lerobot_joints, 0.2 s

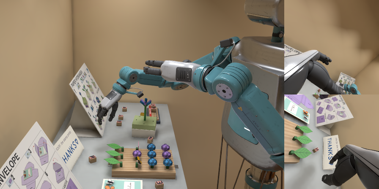R joints 42 41 -30 86 47 -64 -14, 585 -330 140, 12 -20 -97, 86 50 1, 25, tips 15 19 124, 15 75 125, 6 43 74. L joints 53 39 -15 105 98 -60 61, 496 130 498, -19 -97 -13, -98 19 1, 96, tips 15 12 123, 21 -106 124, 4 -106 125. Torso joints 378. Base. Camera 825 931 705, -29 -90 -32, -96 29 4
{"right_j1.pos": 42.2, "right_j2.pos": 41.2, "right_j3.pos": -29.8, "right_j4.pos": 86.1, "right_j5.pos": 46.5, "right_j6.pos": -64.3, "right_j7.pos": -14.5, "right_grip.pos": 26, "right_thumb_x.pos": 14.8, "right_thumb_y.pos": 18.7, "right_thumb_z.pos": 124.4, "right_index_x.pos": 15.4, "right_index_y.pos": 74.8, "right_index_z.pos": 125.5, "right_middle_x.pos": 6.0, "right_middle_y.pos": 43.2, "right_middle_z.pos": 74.4, "left_j1.pos": 52.6, "left_j2.pos": 39.2, "left_j3.pos": -15.2, "left_j4.pos": 104.9, "left_j5.pos": 98.5, "left_j6.pos": -60.1, "left_j7.pos": 60.7, "left_grip.pos": 100, "left_thumb_x.pos": 15.1, "left_thumb_y.pos": 11.9, "left_thumb_z.pos": 123.1, "left_index_x.pos": 21.2, "left_index_y.pos": -105.6, "left_index_z.pos": 124.3, "left_middle_x.pos": 4.1, "left_middle_y.pos": -106.2, "left_middle_z.pos": 125.3, "t1.pos": 377.7, "forward.pos": 0.0, "left.pos": 0.0, "turn_left.pos": 0.0}

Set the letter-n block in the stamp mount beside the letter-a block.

{"right_j1.pos": 46.3, "right_j2.pos": 32.0, "right_j3.pos": -34.0, "right_j4.pos": 81.4, "right_j5.pos": 34.7, "right_j6.pos": -65.9, "right_j7.pos": -5.3, "right_grip.pos": 27, "right_thumb_x.pos": 14.9, "right_thumb_y.pos": 19.2, "right_thumb_z.pos": 124.4, "right_index_x.pos": 15.3, "right_index_y.pos": 75.0, "right_index_z.pos": 125.5, "right_middle_x.pos": 6.0, "right_middle_y.pos": 43.2, "right_middle_z.pos": 74.5, "left_j1.pos": 52.6, "left_j2.pos": 39.2, "left_j3.pos": -15.1, "left_j4.pos": 104.9, "left_j5.pos": 98.5, "left_j6.pos": -60.1, "left_j7.pos": 60.7, "left_grip.pos": 100, "left_thumb_x.pos": 15.1, "left_thumb_y.pos": 11.9, "left_thumb_z.pos": 123.1, "left_index_x.pos": 21.2, "left_index_y.pos": -105.6, "left_index_z.pos": 124.3, "left_middle_x.pos": 4.1, "left_middle_y.pos": -106.1, "left_middle_z.pos": 125.3, "t1.pos": 377.7, "forward.pos": 0.0, "left.pos": -0.1, "turn_left.pos": 0.0}
